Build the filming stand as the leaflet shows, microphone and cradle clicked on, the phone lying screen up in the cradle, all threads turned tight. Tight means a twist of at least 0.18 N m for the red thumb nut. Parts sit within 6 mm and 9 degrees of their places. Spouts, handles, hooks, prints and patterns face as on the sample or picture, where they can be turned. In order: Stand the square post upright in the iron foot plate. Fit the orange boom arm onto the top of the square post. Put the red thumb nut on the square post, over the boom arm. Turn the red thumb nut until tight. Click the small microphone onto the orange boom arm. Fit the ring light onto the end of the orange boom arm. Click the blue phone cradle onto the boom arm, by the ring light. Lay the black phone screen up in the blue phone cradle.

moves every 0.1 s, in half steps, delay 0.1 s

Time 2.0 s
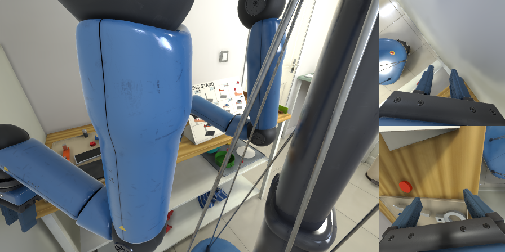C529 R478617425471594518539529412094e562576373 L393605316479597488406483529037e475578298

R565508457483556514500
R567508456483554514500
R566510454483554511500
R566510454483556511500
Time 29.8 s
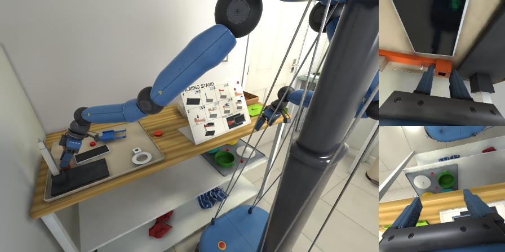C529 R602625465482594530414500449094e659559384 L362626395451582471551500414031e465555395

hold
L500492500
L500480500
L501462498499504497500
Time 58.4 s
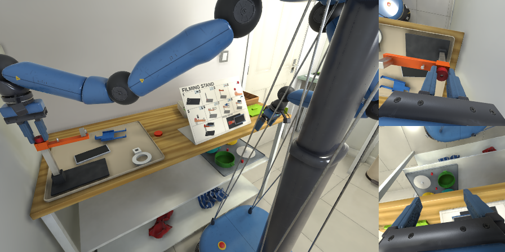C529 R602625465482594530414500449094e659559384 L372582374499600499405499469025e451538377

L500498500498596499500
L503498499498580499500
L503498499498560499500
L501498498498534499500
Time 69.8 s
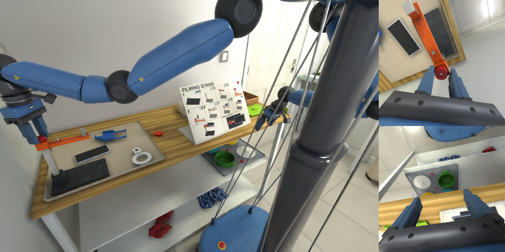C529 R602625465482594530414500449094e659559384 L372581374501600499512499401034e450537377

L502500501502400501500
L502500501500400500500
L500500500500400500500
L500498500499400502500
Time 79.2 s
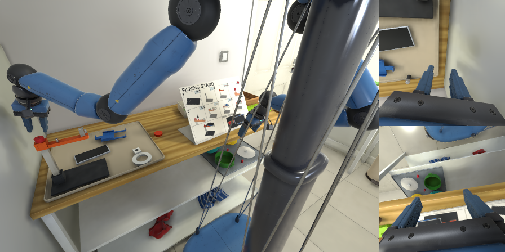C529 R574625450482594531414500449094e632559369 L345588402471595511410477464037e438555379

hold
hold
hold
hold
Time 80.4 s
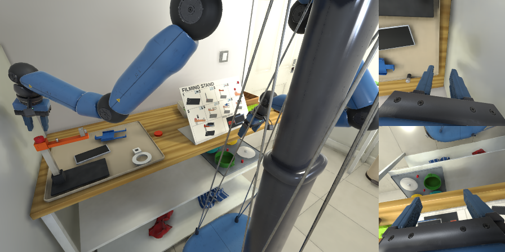C529 R575625450482594530414500449094e632559369 L347588404470595511411476462037e439555379

L515522554511482504500
L519528573518478505500
L521532585521474507500
L521536592522472506500
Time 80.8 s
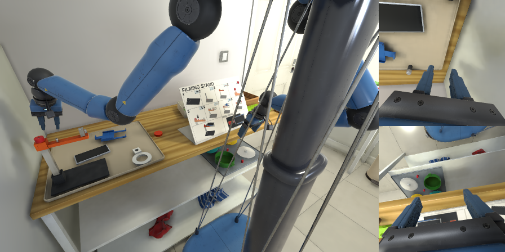C529 R575625450482594530414500449094e632559369 L350594419464592517419479445037e445560384

L521536592523472504500
L521532590523472504500
L520530587523472504500
L519528584526474503500
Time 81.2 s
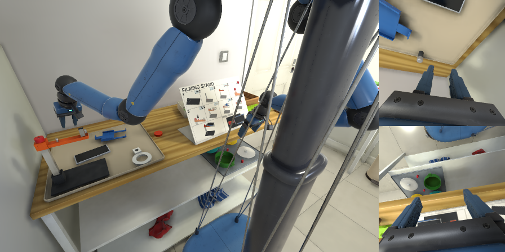C529 R575625450482594530414500449094e632559369 L355602439457587524434488426037e451563390

L518530581525476500500
L511542566521480500500
L500548548513486501500
L495544529507492499500
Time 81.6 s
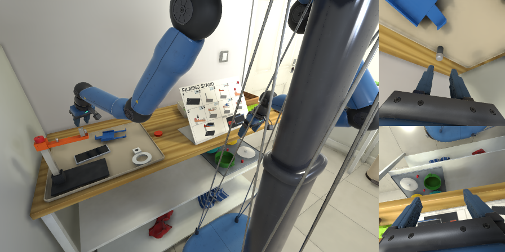C529 R575625450482594530414500449094e632559369 L358609453453583529445498416037e453563393

L495530513
L498516503502500501500
hold
L501498498
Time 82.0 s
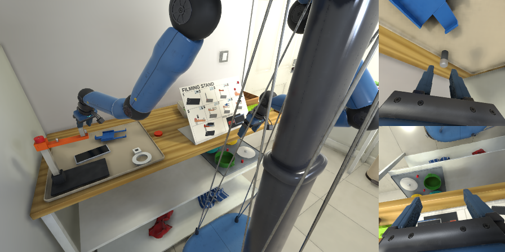C529 R574625450482594530414500449094e632559369 L356615456452582530447500415037e452561395

hold
hold
hold
hold
L498500499
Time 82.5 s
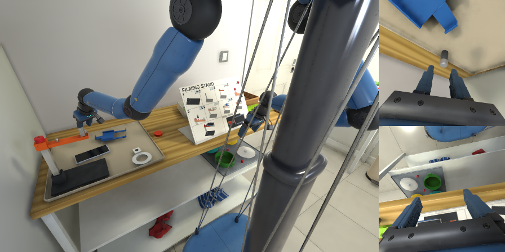C529 R575625450482594530414500449094e632559369 L356615456452582530447500415037e452561395

hold
hold
hold
L496512503
L492526502
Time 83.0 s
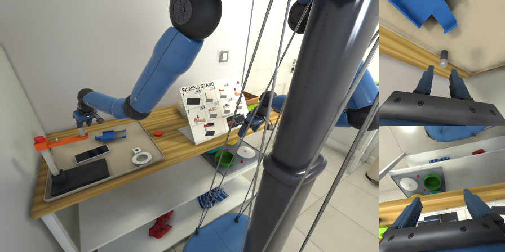C529 R575625450482594530414500449094e632559369 L356615456452582531447500415037e452561396

L488538505
L487544507
L490540506
L493528505
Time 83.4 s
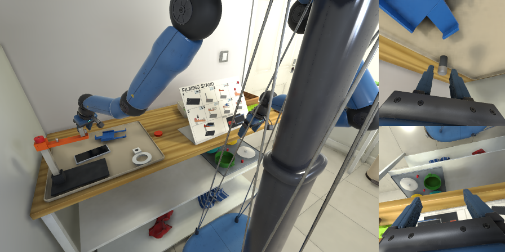C529 R575625450482594530414500449094e632559369 L354623457452582530447500415037e449557397

L496512503
hold
hold
hold
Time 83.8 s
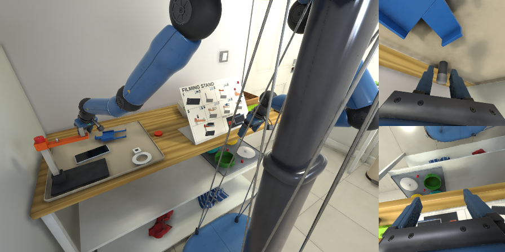C529 R575625450482594530414500449094e632559369 L353627457452582530447500415037e446554399

L500500500499500502463
hold
L500500500500500500500
hold
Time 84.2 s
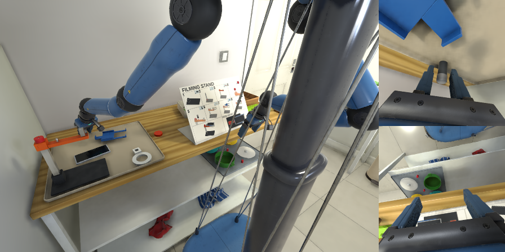C529 R575625450482594530414500449094e632559369 L353627457451582530447500415023e446555399

hold
hold
L500498500
L501488498
L500474496
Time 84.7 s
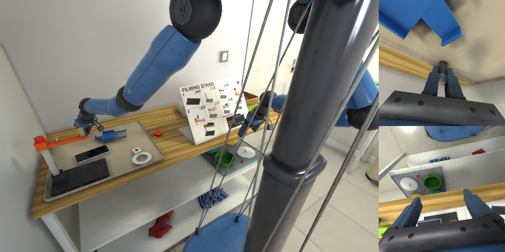C529 R575625450482594530414500449094e632559369 L353626457451582530447500415019e447555399

L499456486498498499500
L499442469499494497500
L497444443497490496500
L495456419496486495500
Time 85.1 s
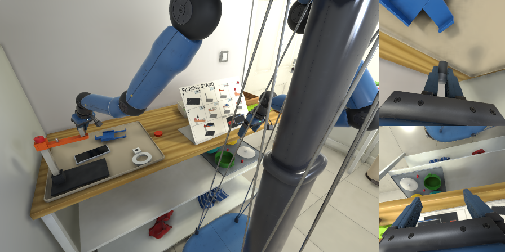C529 R575625450482594530414500449094e632559369 L353616452452583528450500414019e450560394

L496466406495482493500
L495474399497480494500
L495474399498480495500
L497472400498478495500
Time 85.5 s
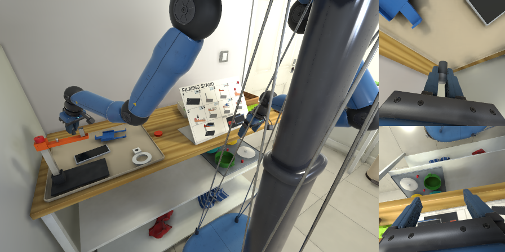C529 R575625450482594530414500449094e632559369 L352609432452586520461500408019e453565386

L499468401498478495500
L499468403497480496500
L500472415499482497500
L498478430501486498500
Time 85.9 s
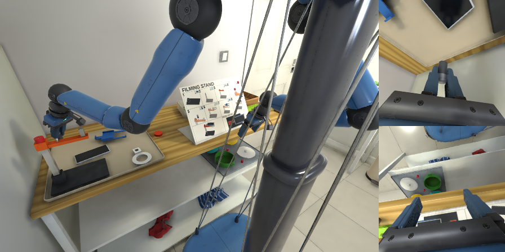C529 R575625450482594530414500449094e632559369 L352602410453587512476500403019e454568379

L500484452501490498500
L500490472499494497500
L500496488498496499500
L499498497
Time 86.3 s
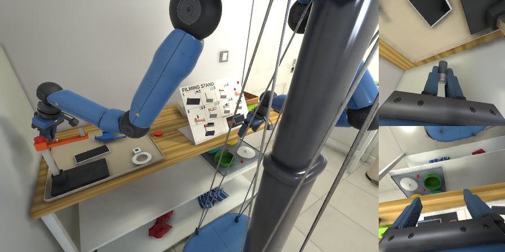C529 R575625450482594530414500449094e632559369 L351599401453588509482501402019e454568377

hold
hold
hold
B498494494
B495484483
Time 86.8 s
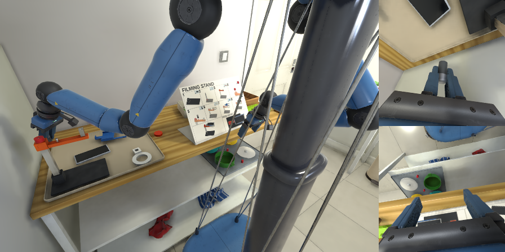C529 R575625450482594530414500449094e633559368 L351599401453588508483501401019e454568377

B492472471
B489463462
B487457457
B487455455
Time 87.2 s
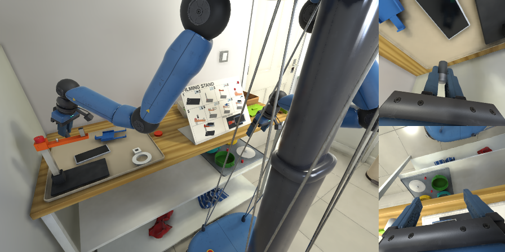C529 R594625451485594532409500458094e647559364 L367600424454588513474501403019e470568392

B487457456
B488464461
B491472470
B495482480
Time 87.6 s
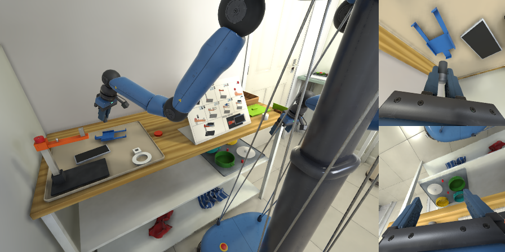C529 R624626450489594533405499469094e662559357 L395598452455588518462500408019e490568406

hold
hold
hold
hold
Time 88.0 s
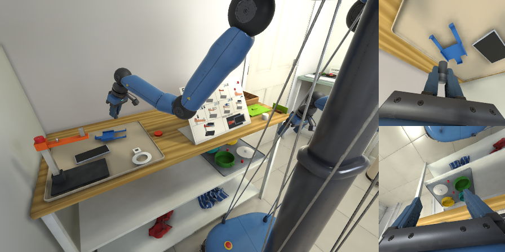C529 R628625449490594534404500472094e663559356 L399599456456588520460500408019e492568407

hold
hold
hold
hold
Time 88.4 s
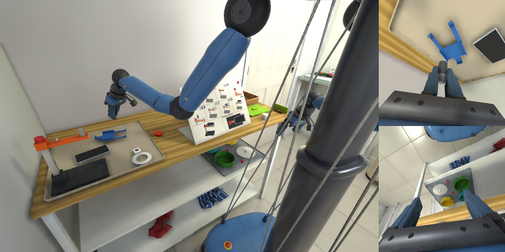C529 R627625449490594534404500471094e663559356 L399599456456588520460501408019e492568407

hold
hold
L495498488500498500500
L495490474
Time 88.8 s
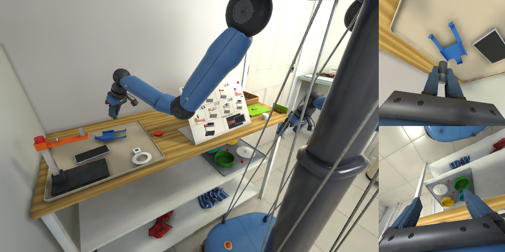C529 R627625449490594534404500472094e663559356 L399599456456588520460500408019e492568407

L491480450500494500500
L484474429500490500500
L476470413499488502500
L472468403499488502500
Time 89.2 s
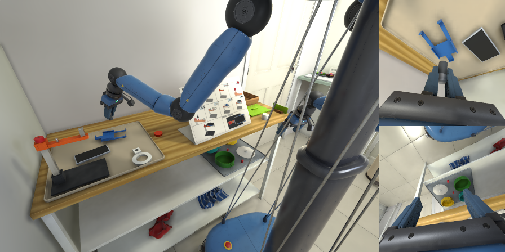C529 R628625450490594534404500471094e663559356 L396595444455588517465500406019e491569402

L473466399499488502500
L473466399499486502500
L473466399499486502500
L473464399499486504500
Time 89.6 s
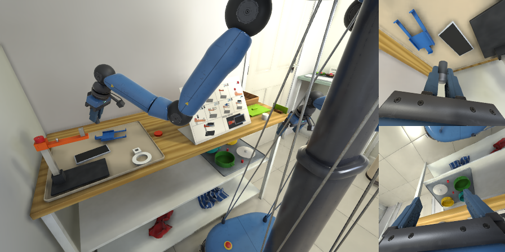C529 R627625449490594534404500472094e663559356 L391588424453587513473500404019e489569397

L476464398498484506500
L475464400500484506500
L473462399500486506500
L475462402500486506500
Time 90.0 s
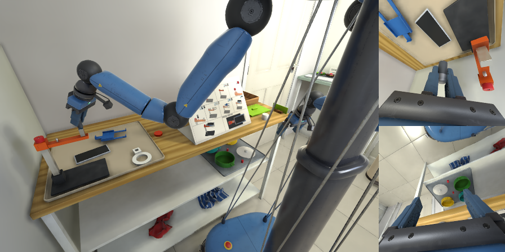C529 R628625449490594534404500472094e663559356 L385581402448585508484499401019e486567389

L479472411500486506500
L481482424498488506500
L487494449499492504500
L495506474499496502500
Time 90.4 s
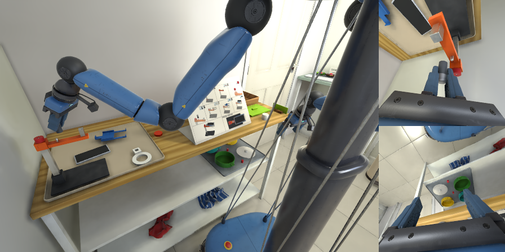C529 R628625449490594534404500472094e663559356 L380574381444583502494499400019e482565381

L498508491
hold
L500500500
hold
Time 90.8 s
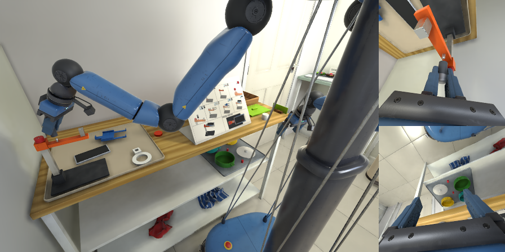C529 R628625449490594534404500472094e663559356 L379575379443582501496499400019e483565381

hold
hold
L502500501
hold
hold
L502498501
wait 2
L499506502501500502500
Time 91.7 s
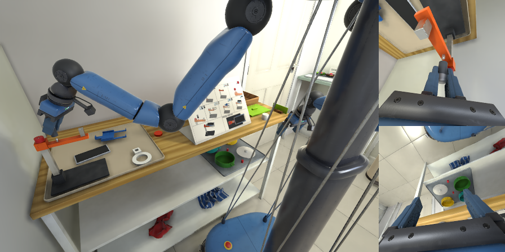C529 R628625449490594534404500472094e663559356 L380575379443582502495499400019e483565381

L501512502503500503500
L502514501
L500512500
L500514500
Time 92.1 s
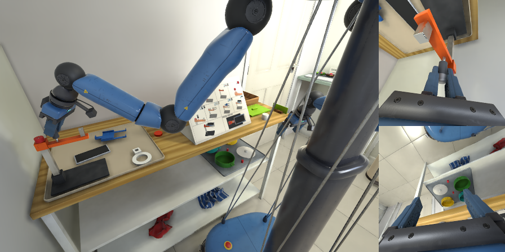C529 R628625449490594534404500472094e663559356 L380578379442582503495500400019e485567381

L500516500
L500516500
L498516499499500502500
L498516501
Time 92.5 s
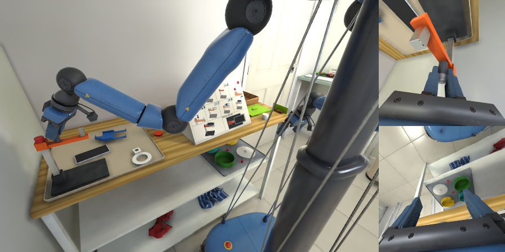C529 R628625449490594534404500472094e663559356 L380581379442581503496500400019e486568381

L496520501
L494526500
L491530502
hold
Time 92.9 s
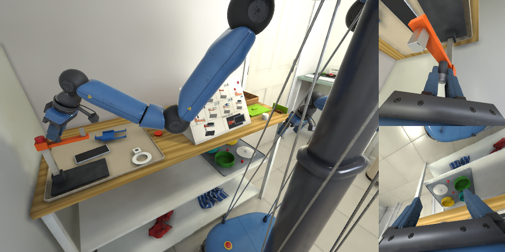C529 R629625449489594534404500472094e663558356 L380581379441581502496499400019e486568381

hold
hold
L492522498
L494514498
L496504499
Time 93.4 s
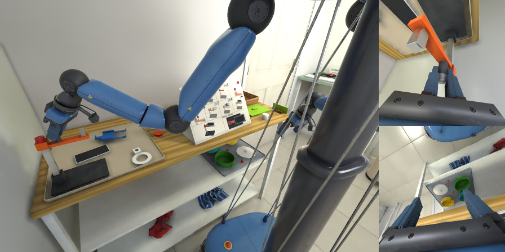C529 R628626450490594534404500472094e663559356 L380581379441581502496499400019e486568381

L498496499
hold
hold
L502496501
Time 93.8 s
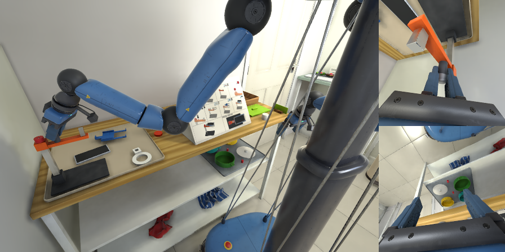C529 R627625449490594534404500472094e663559356 L379581379442581502496500400019e486568381

hold
hold
L502496501501500498530
hold
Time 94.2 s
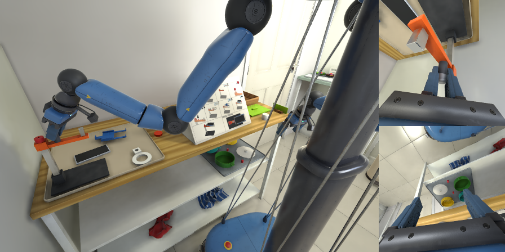C529 R627625449490594534404500471094e663559356 L380581379442581502496500400019e486568381

hold
hold
hold
hold
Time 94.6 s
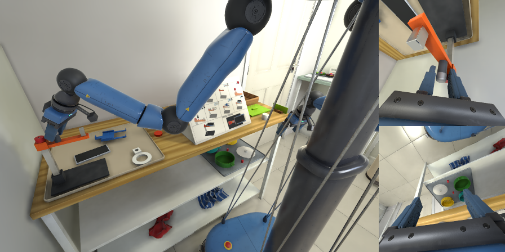C529 R628625449490594534404500472094e663559356 L380581379442582503495500400044e486567381

L501500498
L502492499
L510478501
L526460503500502500500
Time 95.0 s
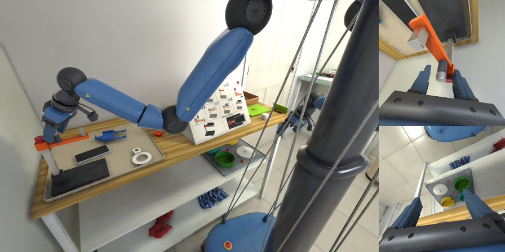C529 R627625449490594534404500472094e663559356 L380579379442582503496500400049e485567381

L542448505500506500500
L559454512501514498500
L573472522501520496500
L583500529500526494500
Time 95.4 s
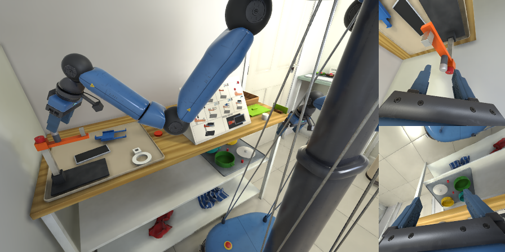C529 R628625449490594534404500472094e663559356 L391570381443582507488500401049e489570381

L588524534500532494500
L585544540499534496500
L579556544501534496500
L574564547501534496500
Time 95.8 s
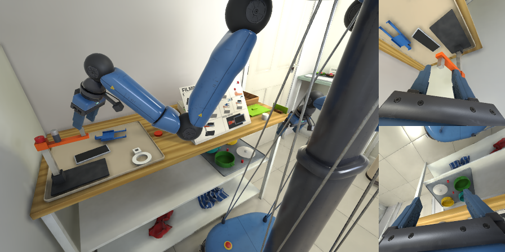C529 R628625449490594534404500472094e663559356 L409576389449584519466500406049e504577382

L568568548499532496500
L560572547499532498500
L555572550500532500500
L552572552502532501500
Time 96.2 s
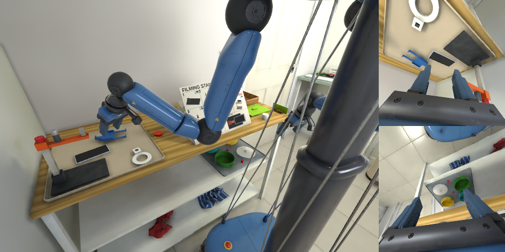C529 R628625449490594534404500472094e663559356 L423591400456585530444501417049e520581383

L549572555504534501500
L544572553505534504500
L534570551505530505500
L524566542503522505500
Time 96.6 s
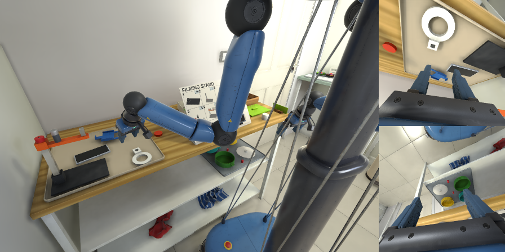C529 R628625449490594534404500472094e663559356 L433607411464583543425501434049e531583384

L514560531501514502500
L505546520502508501500
L499530510
L499514504
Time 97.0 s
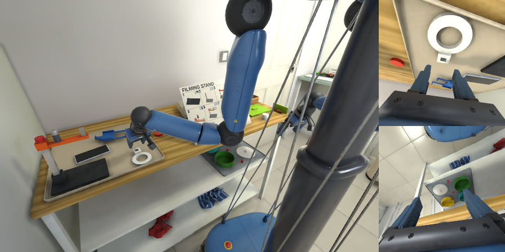C529 R628625449490594534404500472094e663559356 L436618417467582547419501442049e534583384

hold
hold
L498508501499500502500
L495518505
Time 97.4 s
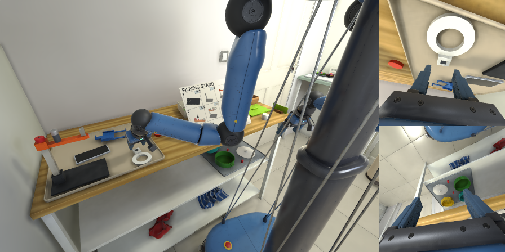C529 R628625449490594534404500472094e663559356 L436620418467582547419501441049e534583384

L492530506498502499500
L492536508
L492532508
L495522505499500502500
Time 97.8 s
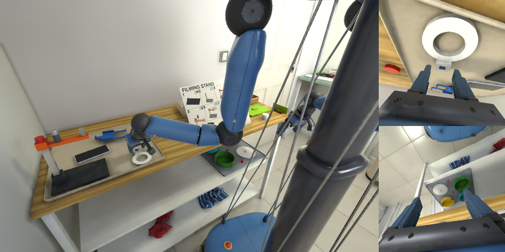C529 R628625449490594534404500472094e663559356 L434627419467582547418500442049e533583384

L499510502
hold
hold
L500500500
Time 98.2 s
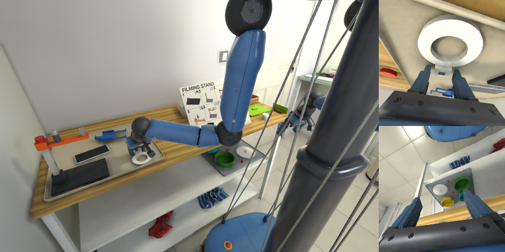C529 R628625449490594534404500472094e663559356 L434629420466582547418499442049e533583384

L500500500500500500492
hold
L500500500
L500500500500500500492
hold
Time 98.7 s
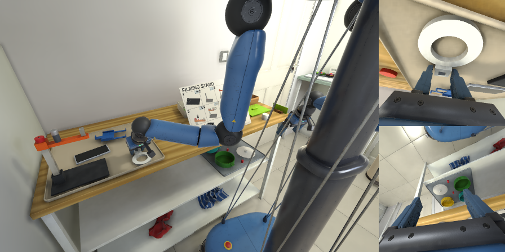C529 R628625449490594534404500472094e663559356 L434629420466582547418499442041e533583384

L500500500500500500492
hold
hold
L500498500
L500486500500498500492
